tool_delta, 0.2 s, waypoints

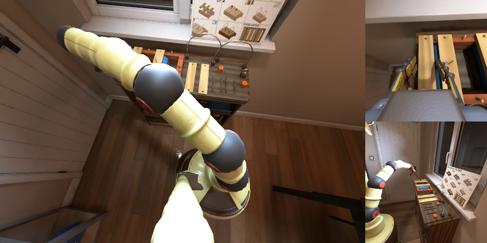R -354 512 584, 8 78 62, 99 0 -13, 58. Base. Camera 627, 1 93 36, 100 -1 0

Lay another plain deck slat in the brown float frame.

R523518468500500500505 B500500500
